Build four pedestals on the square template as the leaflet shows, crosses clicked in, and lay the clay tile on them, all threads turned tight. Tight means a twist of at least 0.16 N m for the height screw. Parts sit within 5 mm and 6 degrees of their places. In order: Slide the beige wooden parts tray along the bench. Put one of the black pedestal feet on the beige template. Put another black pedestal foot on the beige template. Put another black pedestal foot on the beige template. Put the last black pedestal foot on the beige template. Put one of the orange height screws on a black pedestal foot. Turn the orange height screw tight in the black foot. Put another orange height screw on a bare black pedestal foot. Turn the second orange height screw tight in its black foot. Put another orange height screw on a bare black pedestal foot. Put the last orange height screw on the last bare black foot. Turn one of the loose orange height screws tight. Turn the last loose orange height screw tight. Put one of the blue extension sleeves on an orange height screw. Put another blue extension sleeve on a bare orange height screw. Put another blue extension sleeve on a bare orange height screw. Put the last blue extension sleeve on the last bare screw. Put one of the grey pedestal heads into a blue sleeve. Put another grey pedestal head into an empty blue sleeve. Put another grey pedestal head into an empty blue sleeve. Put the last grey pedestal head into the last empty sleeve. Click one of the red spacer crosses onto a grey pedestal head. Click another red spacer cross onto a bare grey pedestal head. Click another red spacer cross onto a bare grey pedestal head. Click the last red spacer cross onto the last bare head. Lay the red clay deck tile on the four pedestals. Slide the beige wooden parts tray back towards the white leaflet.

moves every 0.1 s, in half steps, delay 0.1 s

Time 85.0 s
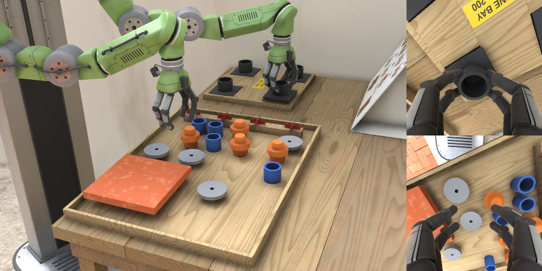C527 R474647565500600499570500571061t519462647i518538647m482538647r482462647e400607573 L559662654499600500585500553037t519526646i518473646m482473646r482526646e482602649

L492504497i502532487m502531488r502469488
L496506500i502532487m502531488r502469488
L498508501i502532487m502531488r502469488
L496508502i502532487m502531488r502469488
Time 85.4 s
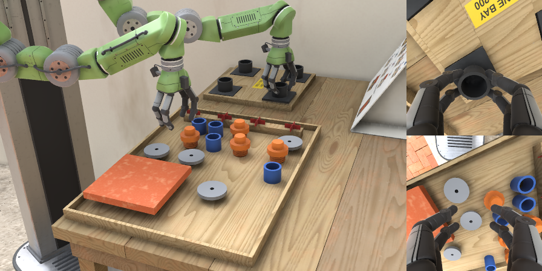C527 R474647565500600499570500571061t519462647i518538647m482538647r482462647e400607573 L558663654500600500584500554037t519526646i518473646m482473646r482526646e480603649

L496504500i503532487m503531488r503469488
Li503532487m503531488r503469488
Li503532487m503531488r503469488
Li503532487m503531488r503469488
Li503532487m503531488r503469488
Li503532487m503531488r503469488
Li503532487m503531488r503469488
Li503532487m503531488r503469488
Li503532487m503531488r503469488
Li503532487m503531488r503469488
Lt499487497i502519495m502518495r502482495
Lt500499500i500502500m500502500r500498500
L497496499t500501500i500499500m500499500r500501500
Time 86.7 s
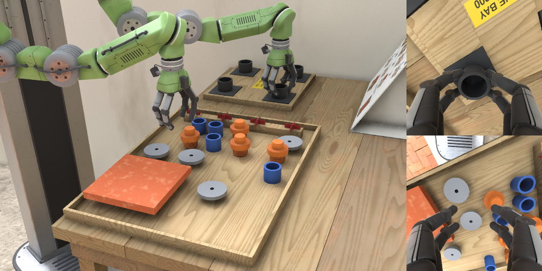C527 R474647565500600499570500571061t519462647i518538647m482538647r482462647e400607573 L558664654500600500584500554038t519527646i518473646m482473646r482526646e480604649

Lt500501500i500499500m500499500r500501500
Lt500501500i500499500m500499500r500501500
Lt500502500i500498500m500498500r500502500
L496496502t500509500i500492500m500492500r500509500
L496494502t499512500i500489500m500490500r500512500
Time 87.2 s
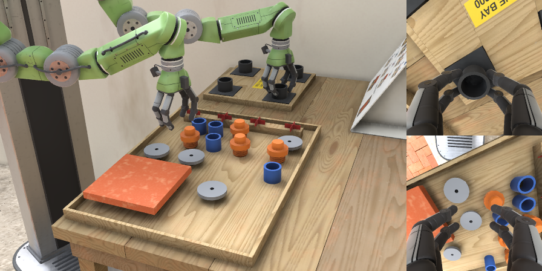C527 R474647565500600499570500571061t519462647i518538647m482538647r482462647e400607573 L558664654500600500584500554043t519529646i518470647m482470647r482529647e480604649

L496482502t499508500i500491500m500492500r500509500
L497462499t499503500i500496500m500497500r500504500
R496498495 L497448488500498500500m500499500r500501500
R496498487500502500500 L494442465500492500500
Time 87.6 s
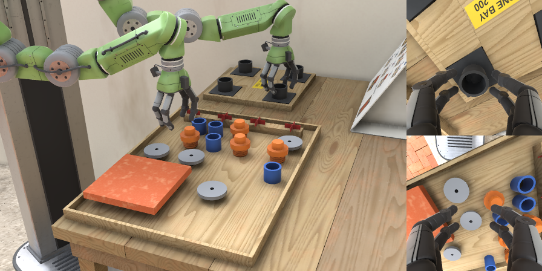C527 R474647565500600499570500571061t519462647i518538647m482538647r482462647e400607573 L558661654500600500584500554063t518539646i518461647m482461647r482539647e480602649

R495498476500506500500 L491452436500482500500
R494498465500508500500 L488472408500474500500
R495498458500510500500 L480492387501470502500
R495498453500510500500 L475498376500466500500
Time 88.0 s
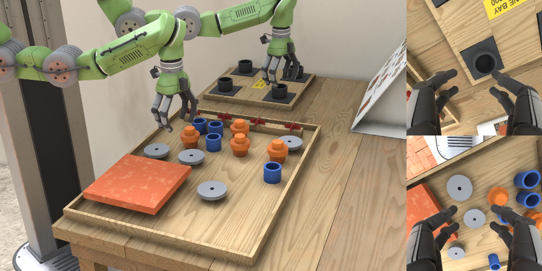C527 R473647560500600499572501569061t519462647i518538647m482538647r482462647e400607571 L557652642500600500578500563062t518539646i518461647m482461647r482539647e480600643

R491498451499510498500 L467500374500464500500
R489498450499510498500 L462498376498462501500
R488498452500512500500 L454498380498464501500
R488498452500512500500 L448498381500464500500
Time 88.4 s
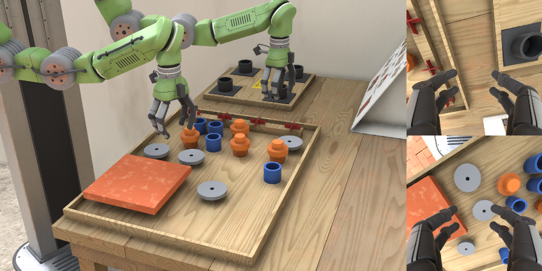C527 R472647550500600499577500564061t519462647i518538647m482538647r482462647e400607567 L551652616500600501559499581062t518539646i518461647m482461647r482539647e476603632

R488498452500510500500 L445498382500464500500
R487498451499510498500 L440498387498464501500
R486498449500512500500 L434498392498464501500e473512453
R485498452500512500500 L428498395498462501500e467508456
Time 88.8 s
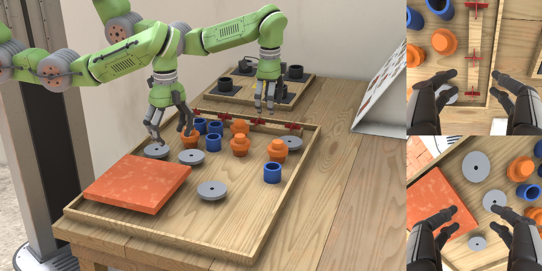C527 R470647540500600500582500557061t519462647i518538647m482538647r482462647e399606562 L540652591500600501536499593062t518539646i518461647m482461647r482539647e471607621

R484498454500510500500 L425500401498464501500
R482498455497510499500 L425508410500466500500
R485496461497508499500 L432510424500470500500
R488498470500506500500 L443506443498476501500
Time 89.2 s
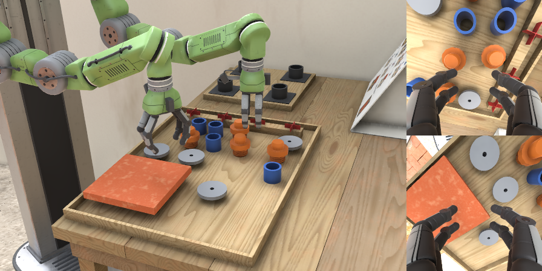C527 R468647530500600500586500550061t519462647i518538647m482538647r482462647e399606558 L525653570500600501511499599062t518539646i518461647m482461647r482539647e464610612

R491498482500504500500 L463500465498484501500
R494498492 L481498485
hold
hold
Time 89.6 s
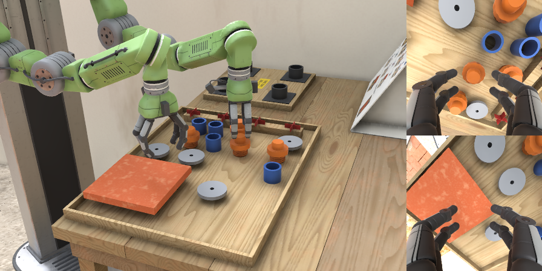C527 R466647525500600500588500548061t519462647i518538647m482538647r482462647e398606556 L517654562500600501498499600062t518539646i518461647m482461647r482539647e460612609

hold
hold
hold
hold
L497518499
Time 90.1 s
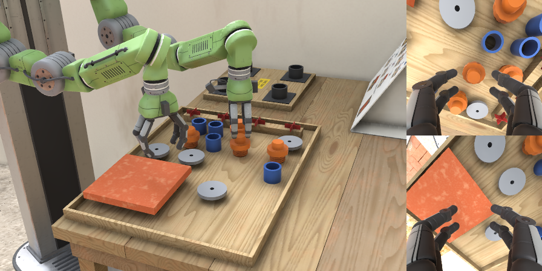C527 R466647525500600499588500548061t519462647i518538647m482538647r482462647e398606556 L517654562499600500499500600062t518539646i518461647m482461647r482539647e460612609

L496536497
L496544497
L497538499499500498500t500497500i500503500m500503500r500497500
L496532502t500495500i500505500m500505500r500495500
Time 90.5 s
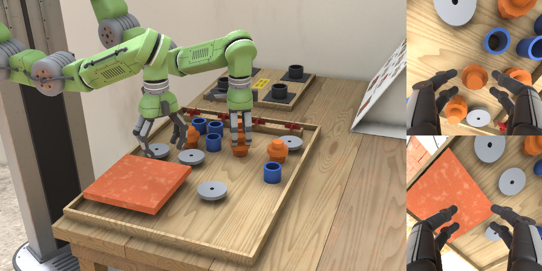C527 R466647525500600499588500548061t519462647i518538647m482538647r482462647e398606556 L517661561499600500499500600062t518539646i518461647m482461647r482539647e460615609

L496524502
L496512502t500495500i500505500m500505500r500495500
Lt500495500i500505500m500505500r500495500
Lt500495500i500505500m500505500r500495500
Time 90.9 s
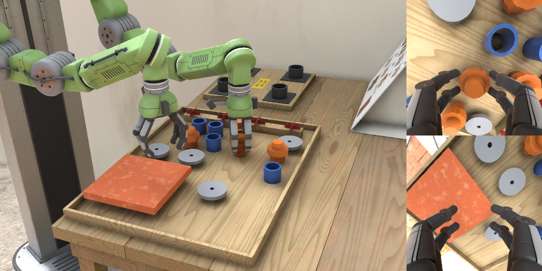C527 R466647525500600499588500548061t519462647i518538647m482538647r482462647e398606556 L517666561500600500499500600051t518533646i518466647m482466647r482534647e459618610

Lt500495500i500505500m500505500r500495500
Lt500499500i500506500m500501500r500495500
Li500501500r500499500
L498494501t500491498i500513497m500514497r500487497
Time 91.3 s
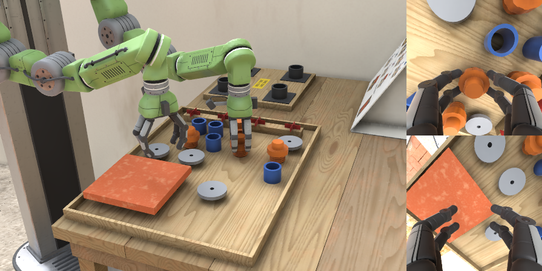C527 R466647525500600499588500548061t519462647i518538647m482538647r482462647e398606556 L517666561500600500499500600044t518530647i518470647m482469647r482530647e459618610

R496486502 L498472501t500482495i500525492m500526492r500475492
R496472502 L498444501t500476491i500534486m500535486r500466486
R497464499 L496412502t500477492m500533487
R496466500 L496394500500498500500i500532487
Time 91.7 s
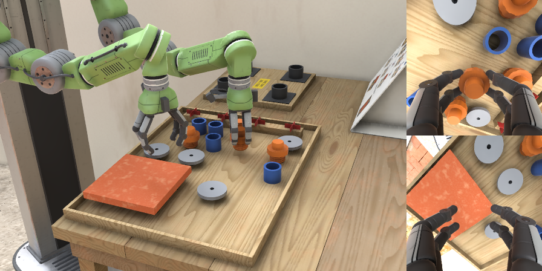C527 R466643525500600499588500548061t519462647i518538647m482538647r482462647e398604556 L517658561500600500499500600040t519528646i518472646m482471646r482528646e459616609

R496478500 L495400498500484500500r500468488
L494424496500468500500
L491460495501446502500
R498498501 L489484496501430502500
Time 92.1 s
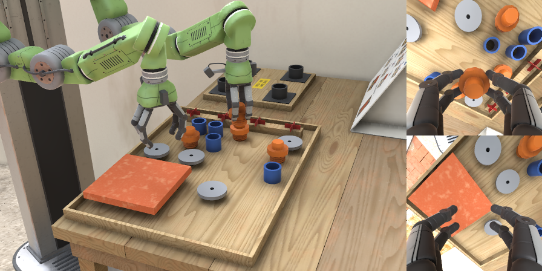C527 R466640525500600499588500548061t519462647i518538647m482538647r482462647e399601555 L517640561500600500483501599039t519528646i518472646m482472646r482528646e461605608

L488496497500420500500
L487498495500416500500
L487498495500418500500
L487498495500424500500
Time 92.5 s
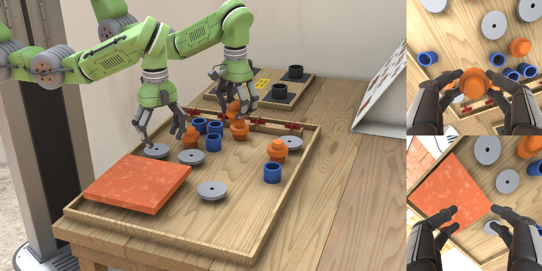C527 R466640525500600499588500548061t519462647i518538647m482538647r482462647e399601555 L515640560500600500432500573039t519528646i518472646m482472646r482528646e460605607

L489498496500438500500
L490498498500456500500
L494496501500476500500
hold
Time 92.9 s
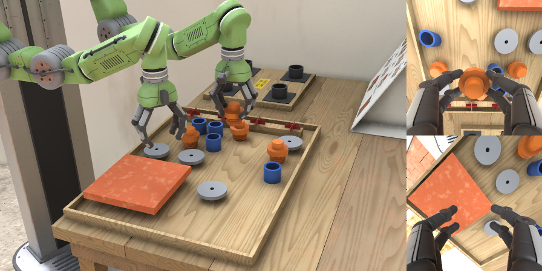C527 R466640525500600499588500548061t519462647i518538647m482538647r482462647e399601555 L513640559500600500409500540039t519528646i518472646m482472646r482528646e459605607

L498498501
hold
hold
B500501501
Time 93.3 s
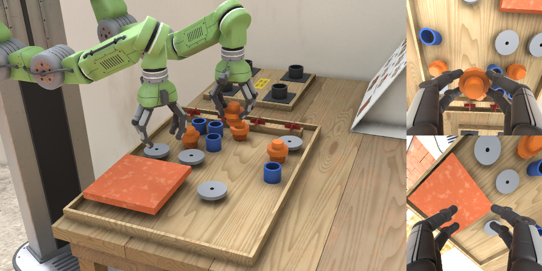C527 R466640525500600499588500548061t519462647i518538647m482538647r482462647e399601555 L513640559500600500408500539039t519528646i518472646m482472646r482528646e459605607

B501506509
B503515523
B504526540
B505536554
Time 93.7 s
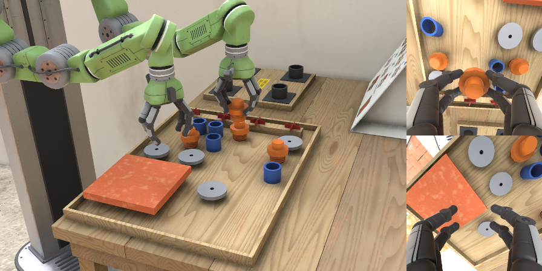C527 R473640531501600500586499551061t519462647i518538647m482538647r482462647e403601558 L518639566500600501406500535039t519528646i518472646m482472646r482528646e462605611

L508502512498498501500 B506543564
B508548570
B509549571
B510547568
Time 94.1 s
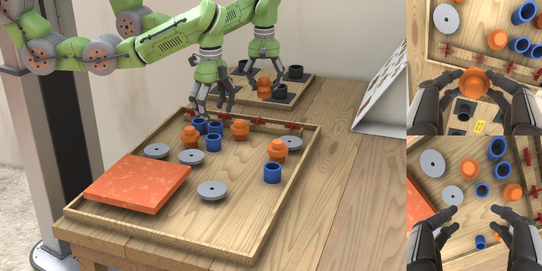C527 R503639565500600499574500567061t519462647i518538647m482538647r482462647e429601575 L541639609500600500401500516039t519528646i518472646m482472646r482528646e477605638

B509541561
B508533550
B506524536
B504513520
